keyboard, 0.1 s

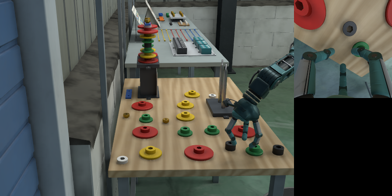R 343 582 1120, 0 100 0, 99 0 15, 51, tips 0 -34 152, 29 17 152, -29 17 152. Base. Camera 650, 0 35 94, 100 1 0

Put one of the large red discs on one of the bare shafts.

B 26 0 -1.9
